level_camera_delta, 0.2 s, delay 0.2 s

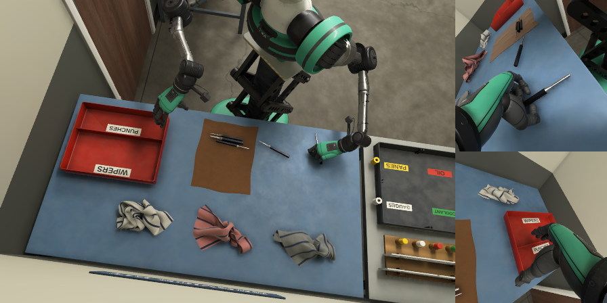R -133 1053 541, 0 100 0, -78 0 -62, 96, tips 15 -12 123, 21 106 124, 4 106 125, -13 107 122, -28 104 102. L 495 1267 484, -1 100 0, 100 1 6, 13, tips 17 -27 106, 17 -67 107, 6 -43 74, -10 -40 66, -21 -39 60. Base. Camera 2083, 6 93 36, 100 -7 0

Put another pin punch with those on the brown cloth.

R500500500 L500500500500500500493t500495500i500505500m500500500r500500500l500500500 B500500500
